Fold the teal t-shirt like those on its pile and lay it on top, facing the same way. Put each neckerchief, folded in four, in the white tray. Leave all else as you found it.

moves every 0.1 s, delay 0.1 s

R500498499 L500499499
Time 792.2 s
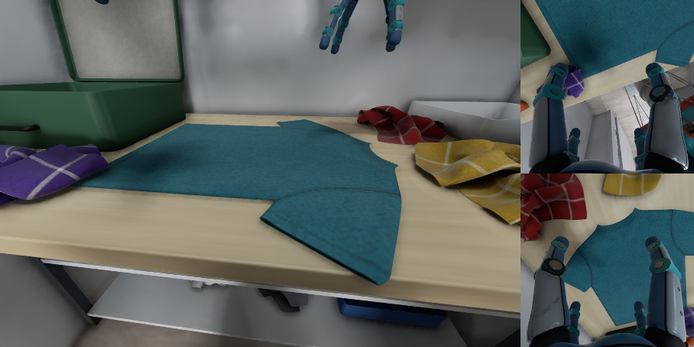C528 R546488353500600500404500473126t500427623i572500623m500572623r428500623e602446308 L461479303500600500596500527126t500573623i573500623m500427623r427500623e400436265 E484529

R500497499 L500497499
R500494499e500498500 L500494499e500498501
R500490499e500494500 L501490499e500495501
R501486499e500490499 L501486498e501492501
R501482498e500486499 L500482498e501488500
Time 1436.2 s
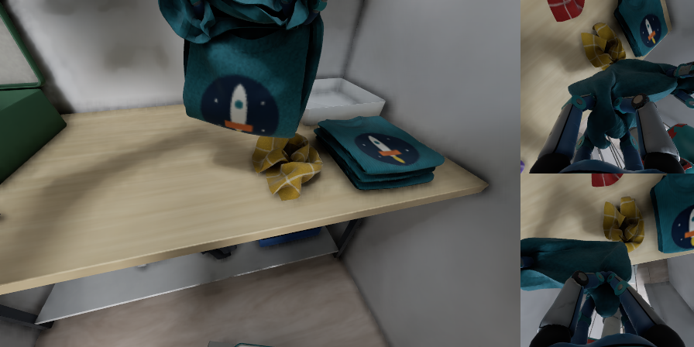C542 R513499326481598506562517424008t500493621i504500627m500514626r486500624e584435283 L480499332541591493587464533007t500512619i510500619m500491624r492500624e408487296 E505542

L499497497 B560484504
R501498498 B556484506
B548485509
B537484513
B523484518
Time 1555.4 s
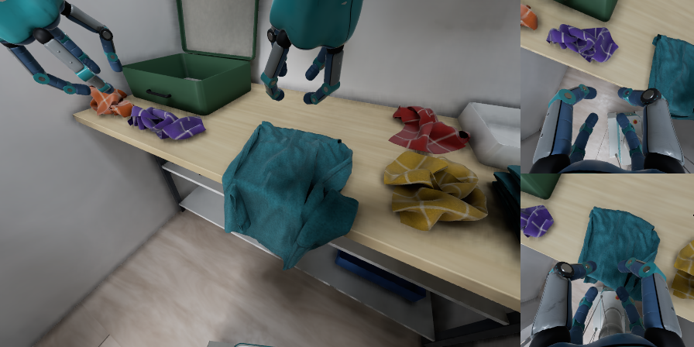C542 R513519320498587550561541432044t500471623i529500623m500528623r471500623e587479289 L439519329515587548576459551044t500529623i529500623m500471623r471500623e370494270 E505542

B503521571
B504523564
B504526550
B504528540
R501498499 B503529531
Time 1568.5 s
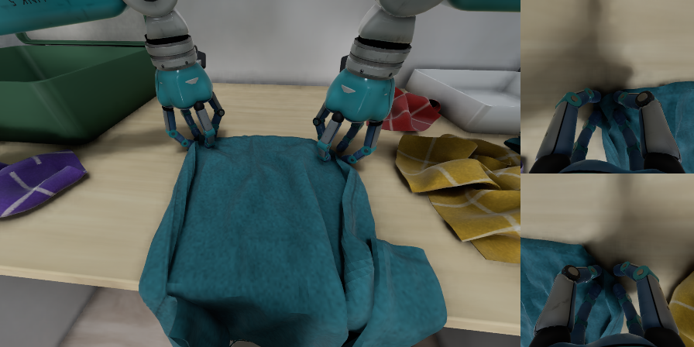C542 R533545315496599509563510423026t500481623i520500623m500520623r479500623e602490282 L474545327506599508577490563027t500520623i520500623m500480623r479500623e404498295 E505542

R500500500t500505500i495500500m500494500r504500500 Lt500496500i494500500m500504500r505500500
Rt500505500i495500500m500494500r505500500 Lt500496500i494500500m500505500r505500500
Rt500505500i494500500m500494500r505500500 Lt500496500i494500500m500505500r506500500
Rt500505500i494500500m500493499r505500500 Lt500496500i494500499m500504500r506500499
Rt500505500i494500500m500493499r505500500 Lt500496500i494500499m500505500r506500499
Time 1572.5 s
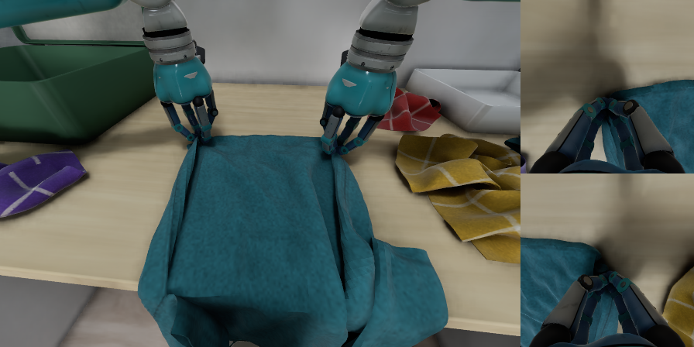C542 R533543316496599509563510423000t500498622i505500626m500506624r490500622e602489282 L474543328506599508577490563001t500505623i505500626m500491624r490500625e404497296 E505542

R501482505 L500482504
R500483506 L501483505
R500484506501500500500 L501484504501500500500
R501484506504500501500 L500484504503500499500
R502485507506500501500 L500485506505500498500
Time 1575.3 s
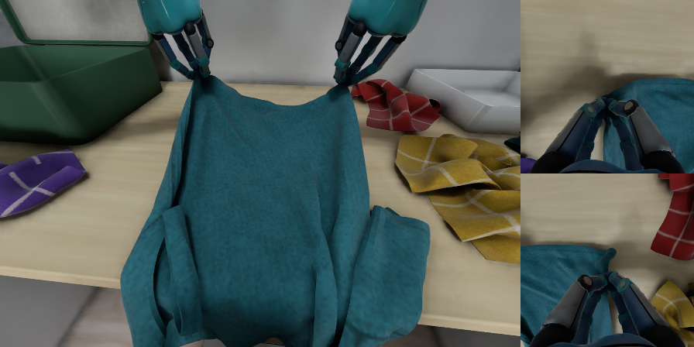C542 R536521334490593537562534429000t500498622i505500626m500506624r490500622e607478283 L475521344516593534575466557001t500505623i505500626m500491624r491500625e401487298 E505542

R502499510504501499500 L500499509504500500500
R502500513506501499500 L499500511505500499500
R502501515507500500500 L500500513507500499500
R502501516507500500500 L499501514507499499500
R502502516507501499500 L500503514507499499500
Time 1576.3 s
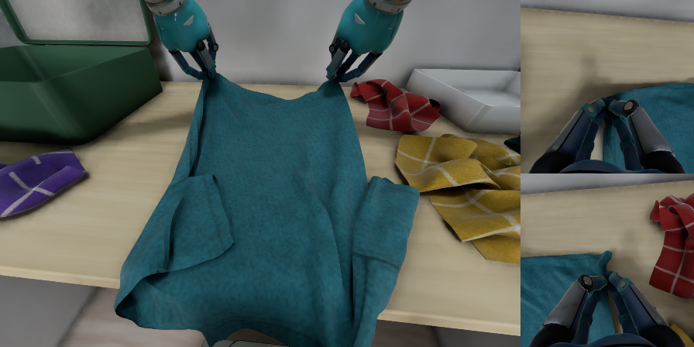C542 R539524350493582556562548437000t500498622i505500626m500506624r490500622e605481283 L475524359518582554573452549000t500505623i505500626m500491624r490500625e401489297 E505542

R503507515505501499500 L499506514506499500500
R502508516504501499500 L499508514505500500500
R503510515504500500500 L499510515504500500500
R503511514504500500500 L500512514504500500500
R502512511504500500500 L500512510504500499500
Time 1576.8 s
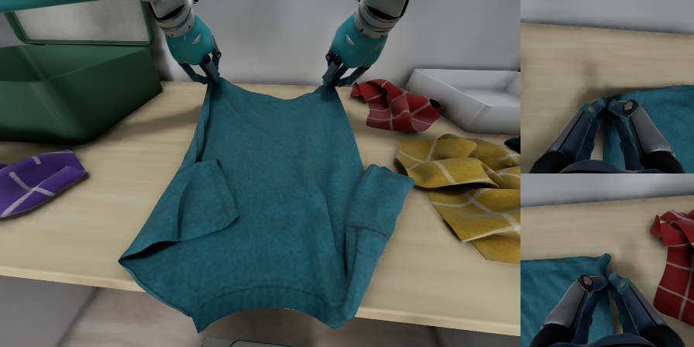C542 R541529359494578563562552441000t500498622i505500626m500506624r490500622e603484283 L474529368518577561572448545000t500505623i505500626m500491624r491500625e403492297 E505542

R501512507504500500500 L499512507504500499500
R501513503 L500513503502500500500
R501514500500500499500 L501514500
R500514499 L500514499499500501500
R499512499499500500500 L499513498498500501500
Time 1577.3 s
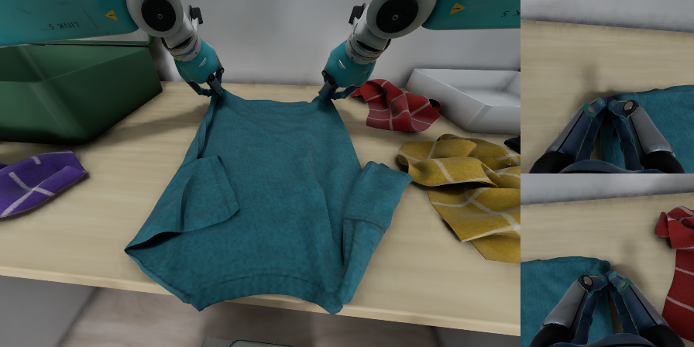C542 R541537362495575566562554443000t500498622i505500626m500506624r490500622e601489283 L474537371518575563572446543000t500505623i505500626m500491624r491500625e404497296 E505542

R500510498 L500510498
R501507498499500500500 L500506498
R500503498 L500503499
hold
hold
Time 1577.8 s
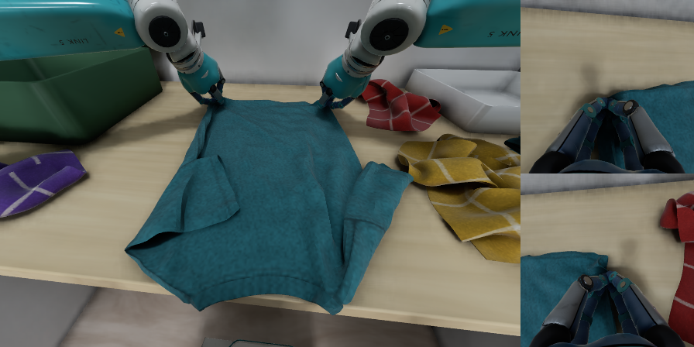C542 R541542362495576564562553442000t500498622i505500626m500506624r490500622e600492282 L474542370518576562572447544000t500505623i505500626m500491624r491500625e405499295 E505542

L499498499
hold
L499498499499500500500
L500498499
hold
Ri460500461
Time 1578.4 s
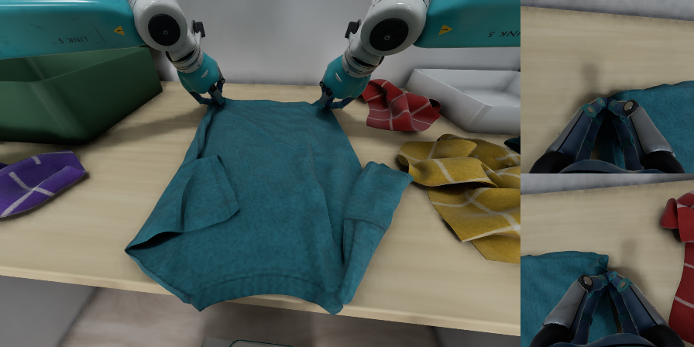C542 R541542362495576564562553442000t500498622i505500626m500506624r490500622e600492282 L474542370518577561572448545000t500505623i505500626m500491624r491500625e405498295 E505542

Rt500521483i465500468m500467469r530500475 Lt500478482i464500467m500535470r537500468
Rt500502494i487500487m500487487r512500490 Lt500496493i486500486m500515488r517500486
Rt500480502i513500496m500513498r490500500 Lt500514500i513500497m500490498r491500497
Rt500477502i522500499m500521500r484500502 Lt500518501i523500500m500482500r483500499
Ri520500500m500523501r482500503 Lt500523503i524500499m500480501r481500500
Rm500515502r488500502 Lt500513501i516500500m500486501r487500501
Rt500496500m500505501r495500501 Lt500505500i505500499m500495500r495500500
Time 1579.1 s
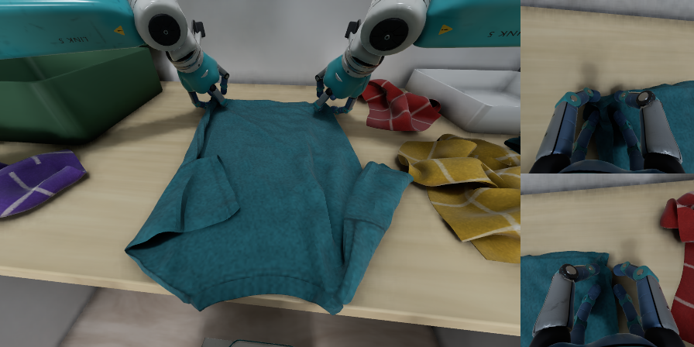C542 R541542362495576564562553442036t500476623i523500624m500525623r475500623e600492282 L474542370518577562572448545037t500526623i525500623m500475623r475500623e405498295 E505542

Lt500499500
Rm500499500r501500500
hold
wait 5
R501494499t500498500i502500500m500502500r498500500 L499493499t500502500i501500500m500498500r499500500
R501488499 L499487499
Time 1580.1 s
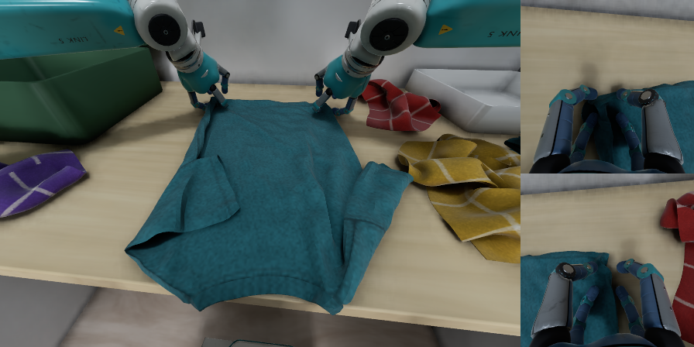C542 R541542362495576564562553442041t500473623i527500624m500527623r473500624e600492282 L474542370518577561572448545040t500527623i527500623m500473623r473500623e405498295 E505542

R502482499 L499482500
R502478499499500500500 L498478499r499500500
R503476498498500501500 L496475499499500499500
R504475497497500502500 L495475498497500498500
R504475494496499503500e509484500 L494476495496501498500
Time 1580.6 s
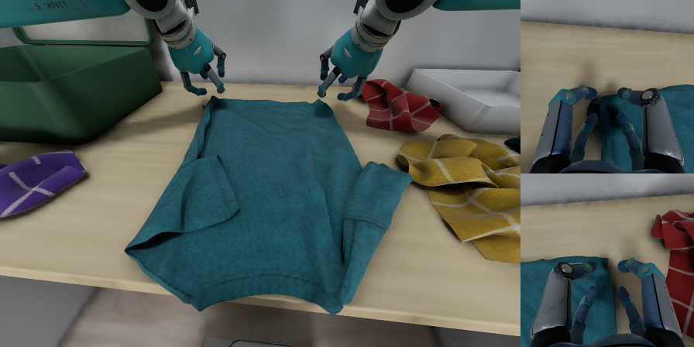C542 R543532361494578563561552441044t500471623i529500624m500529623r471500624e602487283 L473532370518577560572447545044t500528623i528500623m500471623r471500623e403494296 E505542

R504476490496498503500e511484498 L492476492495502498500
R505477486496499503500 L490477488495501498500
R505478483496499503500 L489478486495501498500
R505479481496499503500 L488479483495501498500
R505480479495499503500 L487480481495501497500
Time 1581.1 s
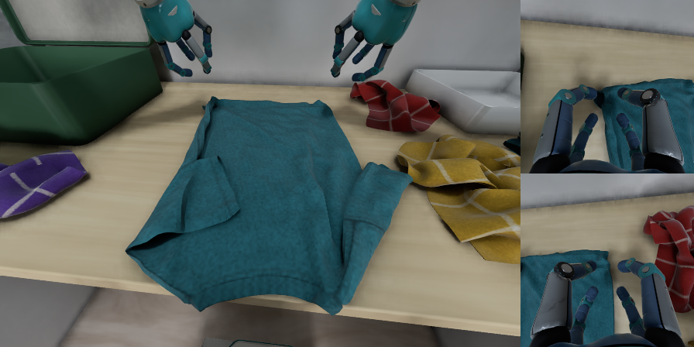C542 R545520355488582557560551438044t500471623i529500624m500529623r471500624e609480281 L468520364523582553571449548044t500528623i528500623m500471623r471500623e397488296 E505542

R505482477495499503500 L487482480495501497500
R504485478496498503500 L487485481496501498500
R503489482 L489489484497501499500
R503493486498500501500 L492493488498501499500
R502496492 L496495493
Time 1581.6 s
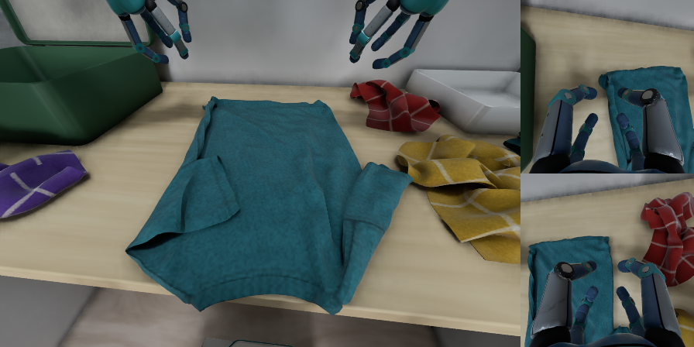C542 R547513344483584551559550437044t500471623i529500624m500529623r471500624e616475277 L461513355527585546570450551044t500528623i528500623m500471623r471500623e388483292 E505542

hold
hold
hold
R496498495499498500500t500503499i496500499m500496499r504500499 L501500500499500501500t500495500i496500500m500504500r505500500
R493498490498497500500t500510497i485500495m500486496r514500495 L501501501
R490498485497495499500t500503499i495500499m500496499r504500499 L501502502498500501500t500495500i496500500m500504500r505500500
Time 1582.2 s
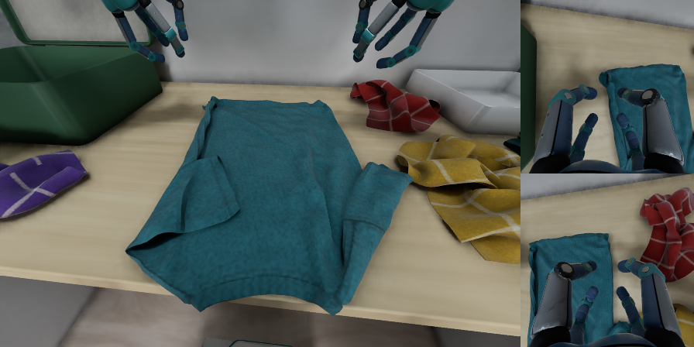C542 R547512342482585549559549436043t500472623i528500623m500528623r472500623e617475276 L460512354527585545570451551042t500527623i528500623m500471623r472500623e387483291 E505542

R488499480497494498500t500509497i487500495m500487495r513500495 L501504503498500502500i497500500m500504500
R485499477496493498500t500498501i505500502m500504502r496500502 L501505503498500502500t500495498i494500498m500506498r506500498
R483500475495492498500 L502505503498500502500t500499500i499500500m500502500r501500500
R482500475495492497500t500496502 L502505504498500502500t500501501
R483501476495492498500t500498501 L502505504498500502500t500502501
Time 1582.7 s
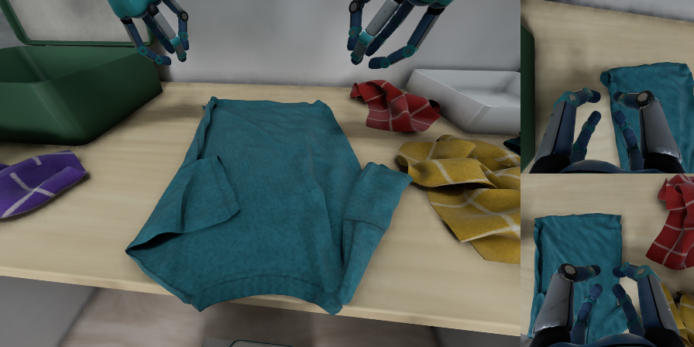C542 R540513331480589541568543440031t500477622i521500622m500521622r479500622e615474278 L461515356524588542572455553029t500521622i521500622m500478622r479500622e390483293 E505542

R482501476494492498500 L501505504497499502500
R482500477494492498500 L502505503497499503500
R481501477495492498500 L502506503498500503500
R481502477495492498500 L502506504498500502500
R481502478495492497500 L502505504498500502500
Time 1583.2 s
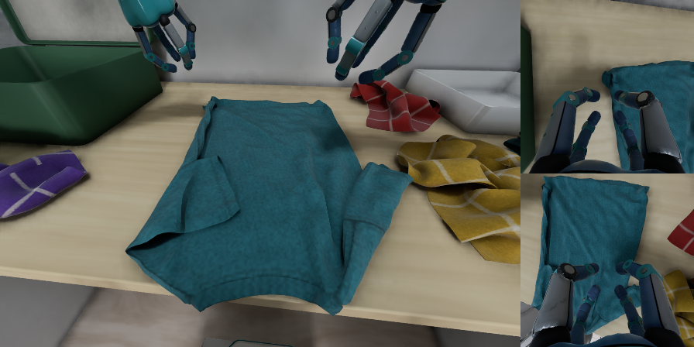C542 R530514318478593529578534448036t500475623i525500623m500524623r476500623e610474281 L462519358520591538574461555032t500523623i523500623m500477623r478500623e394483296 E505542

R480501479496493498500 L502505504498500502500
R480502479498493498500 L501505504497500502500
R480504479498493499500 L501505503497500502500
R480505480498493499500 L502505503498500503500
R480506480498493498500 L502506503498499503500
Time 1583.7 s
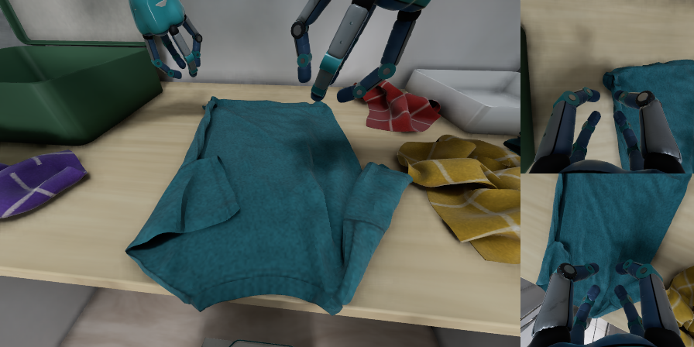C542 R519516307478596519586528457036t500475623i525500623m500524623r476500623e601475286 L463523361516593533575467557032t500523623i523500623m500477623r478500623e399484298 E505542

R479507480499493498500 L502505504498499502500
R478508481499493499500 L501505504497500502500
R478508481499493499500 L502505504497500502500
R478509481498493499500 L502506504498500502500
R478510482498493499500 L502506503498500502500
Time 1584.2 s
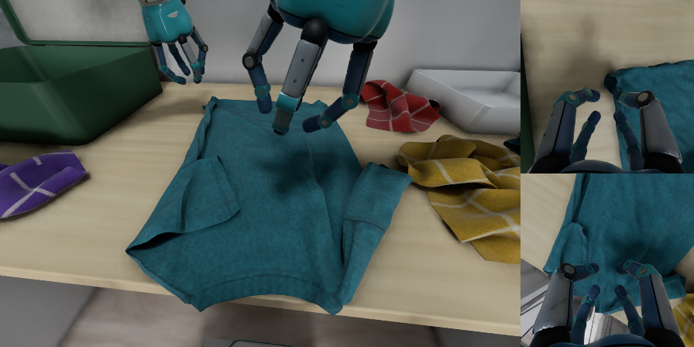C542 R507521296479597514592524469036t500475623i525500623m500524623r476500623e590478290 L464527363511595528576473559032t500523623i523500623m500477623r478500623e404484300 E505542

R478510483499493498500 L502505503498500502500
R479510484499494498500 L502504503498500502500
R481509486499495499500 L501504503498500502500
R485507490499496500500 L501503502498500502500
R490504493499497500500 L501501501
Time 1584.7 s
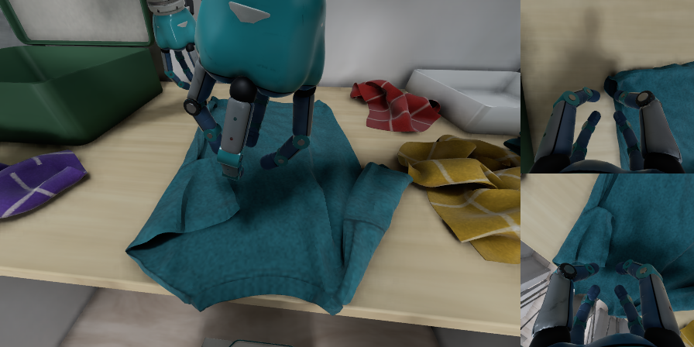C542 R495527288480598509596521479036t500475623i525500623m500524623r476500623e578481292 L465531365508597524577479560032t500523623i523500623m500477623r478500623e409484302 E505542

R495502495
R498500497500499500500 L500499500
R500499499
hold
Rm500499500 Lt500499499
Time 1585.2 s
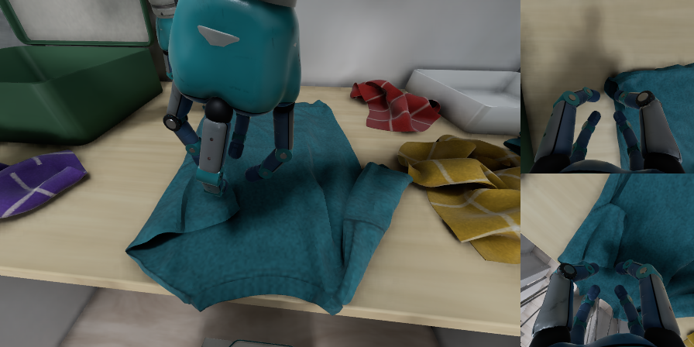C542 R493529286480598507596521482036t500475623i525500623m500524623r476500623e575482292 L465532366507597523577480561032t500523623i523500623m500477623r478500623e410484302 E505542

R499501500500501499500t500504499i494500498m500493498r506500498 L500500500499500501500t500495498i495500498m500505498r505500498
R498505501499502497500t500502500i498500500m500498500r501500500 L500503501497499501500t500499500i499500500m500501500r501500500
R498508501498503496500t500505498i492500497m500492497r507500497 L501507503495500501500t500498499i497500499m500503499r504500499
R497511502498504496500t500499501i502500501m500501501r498500501 L501510504495500501500t500502501i501500501m500499501r498500501
R497514502498505495500t500499501i502500501m500502501r498500501 L501511504494500502500i501500501
